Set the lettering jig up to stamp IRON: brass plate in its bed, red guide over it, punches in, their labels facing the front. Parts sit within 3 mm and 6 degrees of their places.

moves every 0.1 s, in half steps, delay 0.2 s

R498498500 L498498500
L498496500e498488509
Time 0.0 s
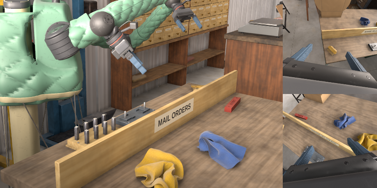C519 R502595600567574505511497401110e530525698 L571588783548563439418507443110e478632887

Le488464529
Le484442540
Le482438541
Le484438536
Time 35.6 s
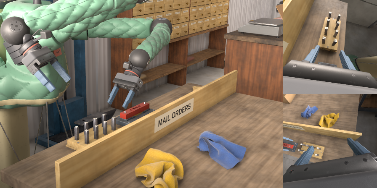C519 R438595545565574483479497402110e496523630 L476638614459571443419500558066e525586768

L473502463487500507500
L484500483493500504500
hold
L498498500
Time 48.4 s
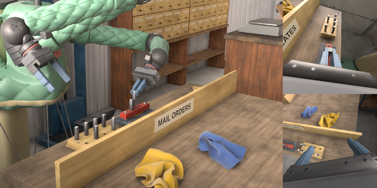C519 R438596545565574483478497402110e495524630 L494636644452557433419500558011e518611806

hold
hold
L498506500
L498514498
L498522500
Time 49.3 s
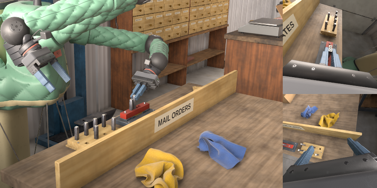C519 R438596545565574483478497402110e495524630 L493640644452557433419500558011e518614806

hold
hold
hold
L498498502500500500511
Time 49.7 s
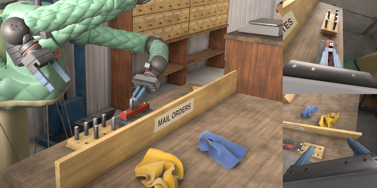C519 R438595546565574483478497402110e495524630 L493644643452557433419500558011e518615806

hold
hold
hold
L496486501500500500518
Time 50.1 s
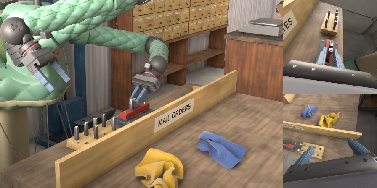C519 R438596545565574483478497402110e495524630 L493644643452557433419500559022e518615806

L494466499
L484452485
L467452462
L448460440
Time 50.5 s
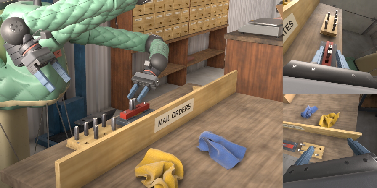C519 R438595546565574483478497402110e495524630 L493640643452557433419500558040e518613805

L436472426
L434486423e517476410
L431498421500500498500e514480407
L431506421e509488404
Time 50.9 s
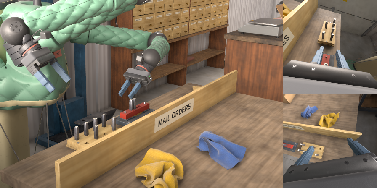C519 R438596545565574483478497402110e495524630 L484634632452557434419499559040e522608794

L432514423e503504405
L434516423502500500500
L437520428
L447518438
